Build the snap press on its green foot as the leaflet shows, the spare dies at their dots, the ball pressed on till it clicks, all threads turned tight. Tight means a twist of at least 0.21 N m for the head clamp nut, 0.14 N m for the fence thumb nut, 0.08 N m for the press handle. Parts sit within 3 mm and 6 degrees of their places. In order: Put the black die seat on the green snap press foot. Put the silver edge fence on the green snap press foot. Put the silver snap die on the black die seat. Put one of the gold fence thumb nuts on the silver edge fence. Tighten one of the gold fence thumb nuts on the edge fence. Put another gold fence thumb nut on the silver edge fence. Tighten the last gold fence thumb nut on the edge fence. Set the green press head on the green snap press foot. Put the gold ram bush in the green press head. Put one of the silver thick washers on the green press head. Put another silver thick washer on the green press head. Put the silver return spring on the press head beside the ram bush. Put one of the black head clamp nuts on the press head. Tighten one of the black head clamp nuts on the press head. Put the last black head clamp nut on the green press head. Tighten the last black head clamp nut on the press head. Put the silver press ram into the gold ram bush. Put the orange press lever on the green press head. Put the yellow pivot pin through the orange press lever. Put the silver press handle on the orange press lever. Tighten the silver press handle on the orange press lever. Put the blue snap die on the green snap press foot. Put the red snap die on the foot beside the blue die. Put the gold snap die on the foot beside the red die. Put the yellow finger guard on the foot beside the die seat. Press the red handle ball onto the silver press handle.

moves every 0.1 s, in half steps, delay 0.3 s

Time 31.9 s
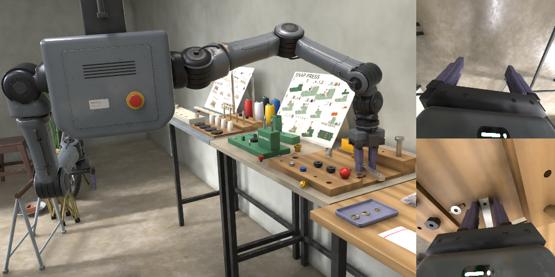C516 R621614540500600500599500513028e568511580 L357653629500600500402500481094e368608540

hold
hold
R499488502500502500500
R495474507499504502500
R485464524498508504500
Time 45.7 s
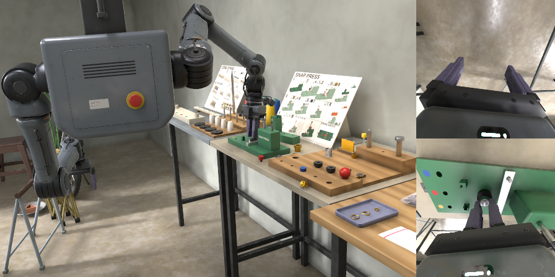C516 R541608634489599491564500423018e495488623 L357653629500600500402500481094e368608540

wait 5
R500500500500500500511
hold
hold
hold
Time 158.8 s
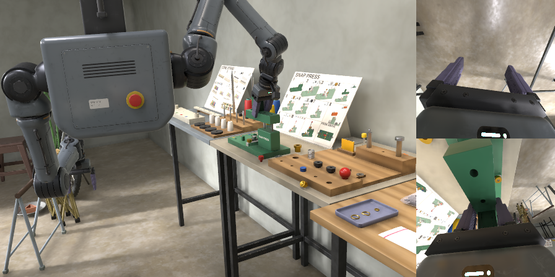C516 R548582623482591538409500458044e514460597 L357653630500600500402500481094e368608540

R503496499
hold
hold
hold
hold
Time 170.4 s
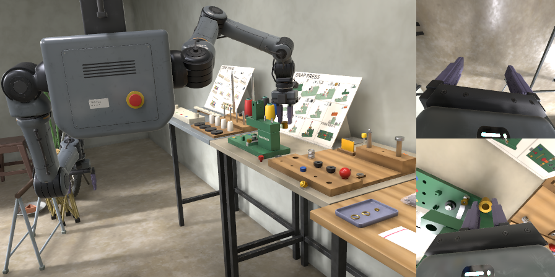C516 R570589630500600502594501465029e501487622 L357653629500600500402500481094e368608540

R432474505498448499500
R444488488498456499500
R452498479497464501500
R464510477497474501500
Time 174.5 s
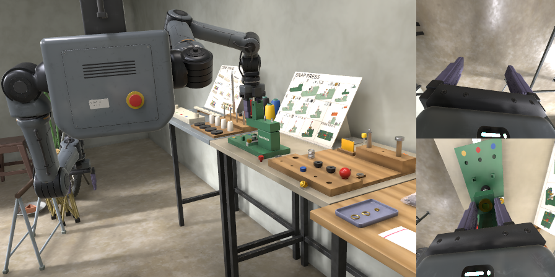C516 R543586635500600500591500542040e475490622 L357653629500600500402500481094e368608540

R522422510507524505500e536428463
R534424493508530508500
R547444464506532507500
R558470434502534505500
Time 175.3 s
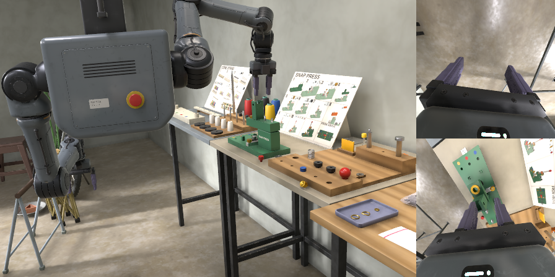C516 R556563627495600508600505508040e491471612 L357653629500600500402500481094e368608540

R556546402497530503500
R556550404496530500500
R556552404496530500500
R554552404496530500500
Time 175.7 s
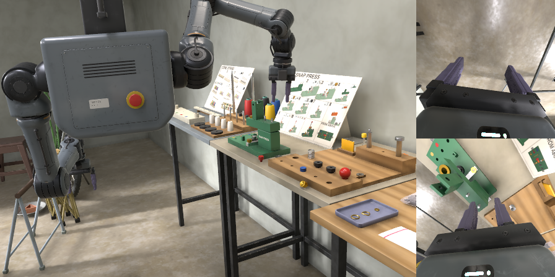C516 R570570605494600508598508482040e508472611 L357653629500600500402500481094e368608540

R554554404496530498500
R552556403495530498500
R551556405495528498500
R549556404496528498500e586534455
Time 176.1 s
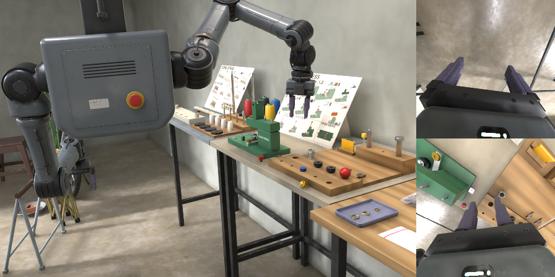C516 R582582584494600506591508460040e529479608 L357653629500600500402500481094e368608540

R549556404496528498500e583536447
R549556404495528496500e576542446
R544552410495526496500
R538546420495522496500
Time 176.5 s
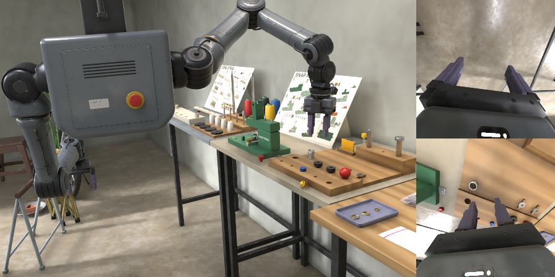C516 R593595562496600504580505440040e548488598 L357653629500600500402500481094e368608540

R529536439497518497500
R520524459499512497500
R512514479499506497500
R506506492
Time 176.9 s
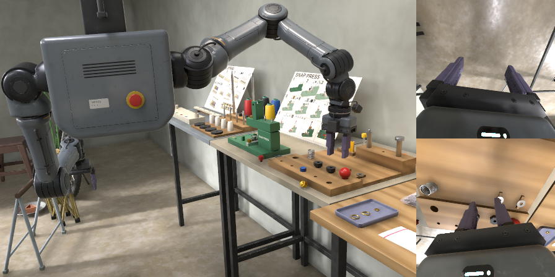C516 R603606543499600501567501426040e561497587 L357653629500600500402500481094e368608540

hold
R501500498
hold
hold
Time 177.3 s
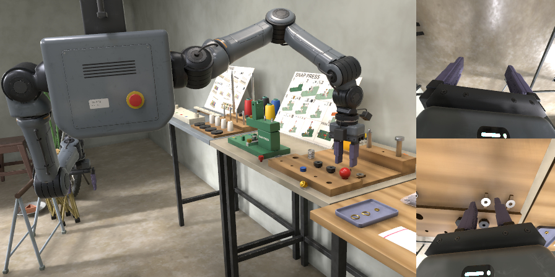C516 R605609539500600501564500423040e563499585 L357653629500600500402500481094e368608540

hold
R498512499
R498522499499502502500
R498522499
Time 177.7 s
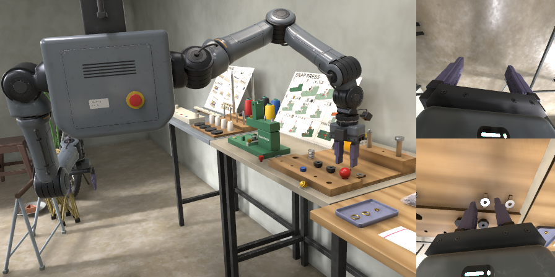C516 R605608538500600500564500423040e563499585 L357653629500600500402500481094e368608540

R500516500
R502510501
hold
hold
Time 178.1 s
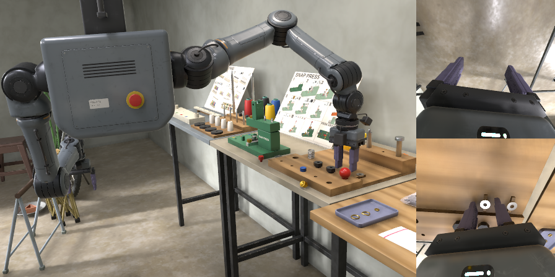C516 R605613538499600500563500423040e564501584 L357653629500600500402500481094e368608540

R500500500500500500460
hold
hold
hold
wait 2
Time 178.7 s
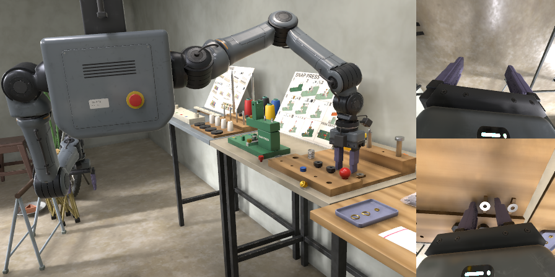C516 R605613538499600500564500423038e564501584 L357653629500600500402500481094e368608540

hold
hold
R497488503500498500500
R494474508
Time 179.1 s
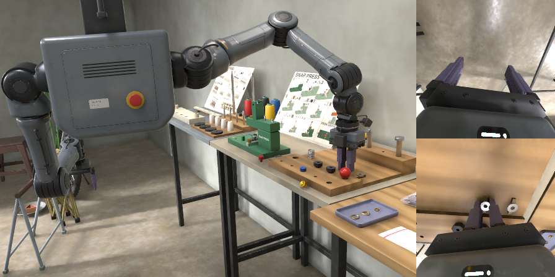C516 R605613538499600500564500423019e564501584 L357653629500600500402500481094e368608540

R486464527500494500500
R473458545499488502500
R459452567499482502500
R448448582499478502500
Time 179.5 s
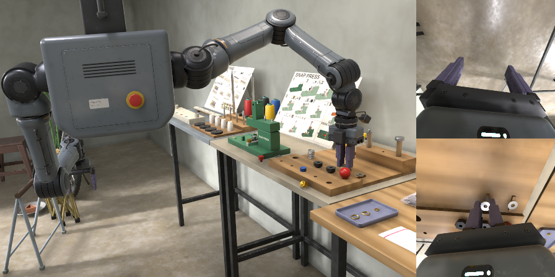C516 R603608541500600500565500424019e561498587 L357653629500600500402500481094e368608540

R443448589500476504500
R442450590500476504500
R442450590499474502500
R440452591499474502500e400460543
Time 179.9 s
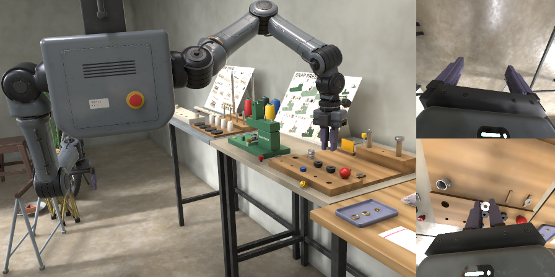C516 R593597558498600500577501436019e546488601 L357653629500600500402500481094e368608540

R438454591501474503500
R438454591502474501500
R438458591500472500500
R435462592500472500500
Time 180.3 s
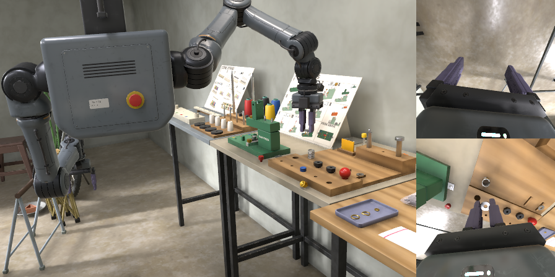C516 R579586579498600499588501453019e523479611 L357653629500600500402500481094e368608540

R433468591502472501500
R432478590503472499500
R436492581501474498500e417498500
R445506570500478500500e438502501
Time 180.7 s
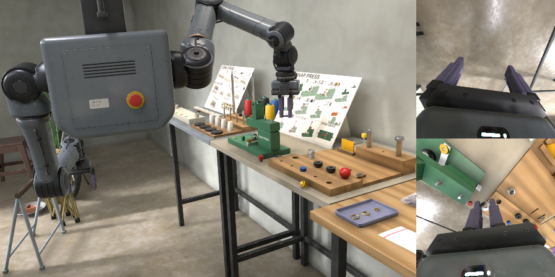C516 R565578599499600499596501473019e499476615 L357653629500600500402500481094e368608540

R464516547500486500500
R482520525501492498500
R493516510
R497508501
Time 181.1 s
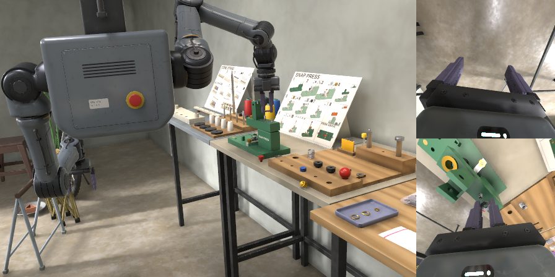C516 R553578614500600499599500489019e485477616 L357653630500600500402500481094e368608540

R500504500
hold
hold
hold
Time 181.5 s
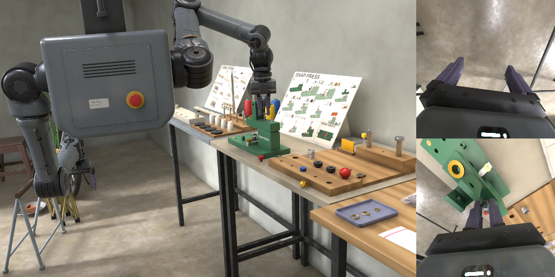C516 R551581615500600499600500491019e484478617 L357653629500600500402500481094e368608540

R503502499
R503506499501500503500
R502510501
R502510501
R500510500
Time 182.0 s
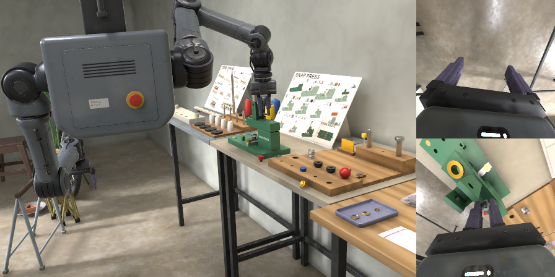C516 R552581615499600500600500491019e485478617 L357653629500600500402500481094e368608540

R500512500
R500512500
R500510500
R500510500
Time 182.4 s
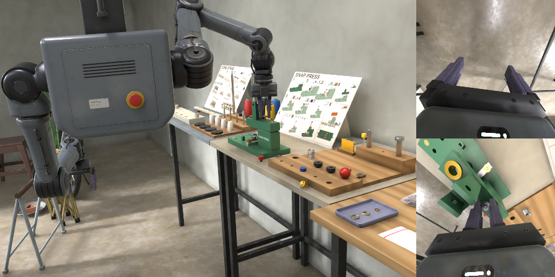C516 R552584615499600500600501491019e486480618 L357653629500600500402500481094e368608540

R500510500
hold
hold
R500498500
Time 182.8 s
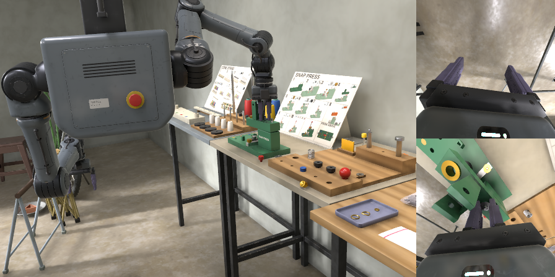C516 R552586615499600500600501490019e487481619 L357653629500600500402500481094e368608540

R500496500500500500512
R501496498
hold
hold
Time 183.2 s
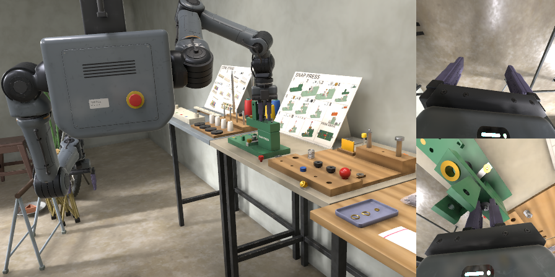C516 R552586615499600500600501491019e487481619 L357653629500600500402500481094e368608540

R500498500
R501490498
R503480493501502503507
R511470474501506503500
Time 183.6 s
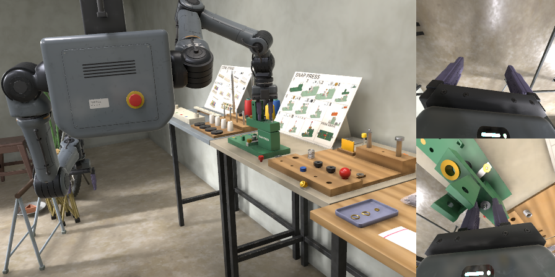C516 R552585615499600500600501490031e487481619 L357653629500600500402500481094e368608540

R525462454501512503500
R541470433500518504500
R555482415499522506500e581478479
R564502406500524504500
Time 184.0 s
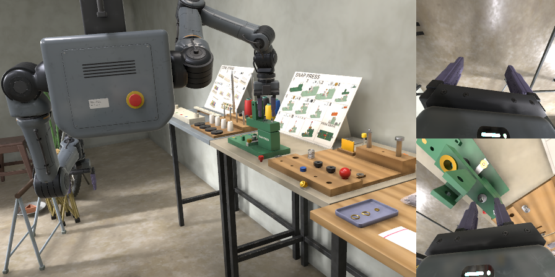C516 R554580611498600500599502487038e488478617 L357653629500600500402500481094e368608540

R566518407501524503500
R565528408499524502500
R565534408499524502500
R565536408499524502500
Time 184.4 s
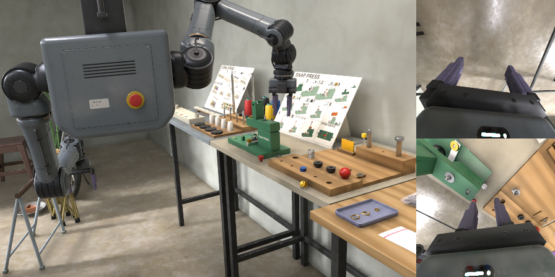C516 R569579589494600502595506468038e510474612 L357653629500600500402500481094e368608540

R564538410498524499500
R562542409499522497500
R560542409499522497500e591530444
R560542409497522497500e584532439
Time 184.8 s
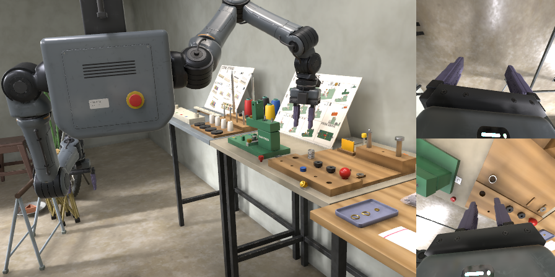C516 R583587569493600502587507451038e534480605 L357653629500600500402500481094e368608540

R559544410497522497500
R559546410497522497500
R559544412498520495500
R552540418498518495500
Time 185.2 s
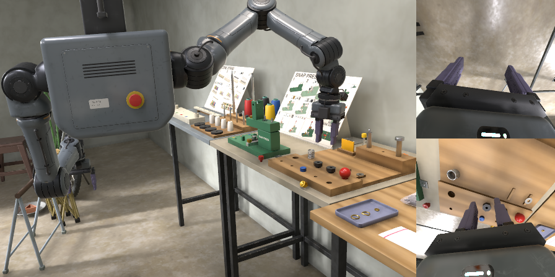C516 R597597549495600502577505437038e554488592 L357653629500600500402500481094e368608540

R545536428498516495500
R534528447498512495500
R524518467499508497500
R513510482499506497500
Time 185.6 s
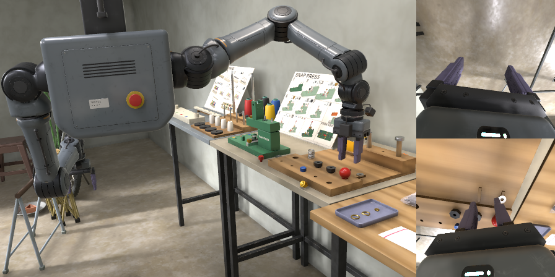C516 R608606530498600501567502426038e567500578 L357653629500600500402500481094e368608540

R506504492
hold
hold
R500500500
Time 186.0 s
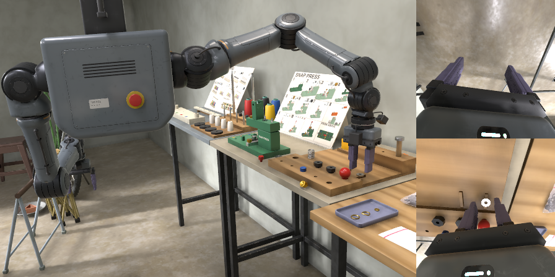C516 R612609525500600500564500423038e569503574 L357653629500600500402500481094e368608540

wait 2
R498510499
R498520499
R498522499
R497518501
R500510500
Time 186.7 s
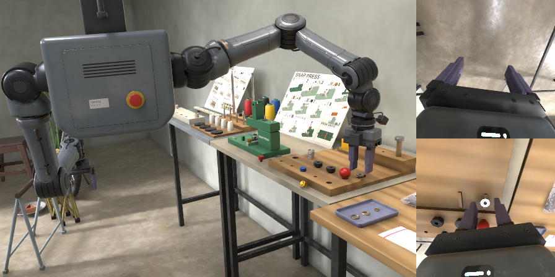C516 R611610525500600500564500423038e570504574 L357653629500600500402500481094e368608540

hold
hold
R500500500500500500461
hold
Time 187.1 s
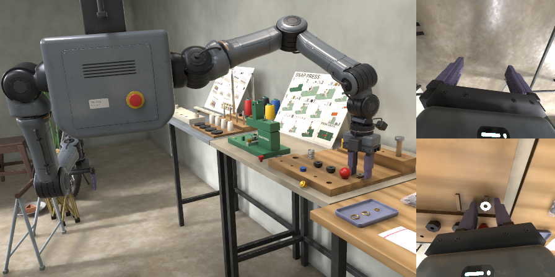C516 R611613525500600500564500423038e570505573 L357653629500600500402500481094e368608540

hold
hold
hold
hold
hold
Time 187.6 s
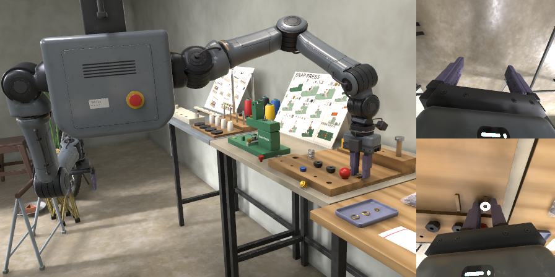C516 R611613525500600500564500423020e570505573 L357653629500600500402500481094e368608540

hold
R498486504
R494474508500498500500
R483466528500496500500
R472460549501492503500
R458454571501488503500
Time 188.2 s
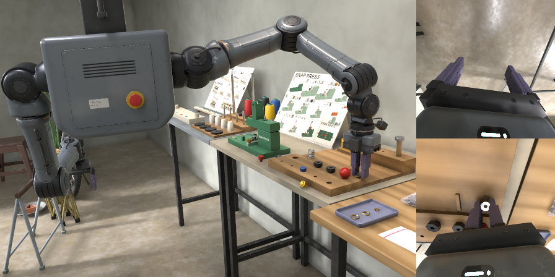C516 R611611525500600500564500423019e569503575 L357653629500600500402500481094e368608540

R447450586501486503500
R442450592500486504500
R438454595500484504500
R436456594501484503500
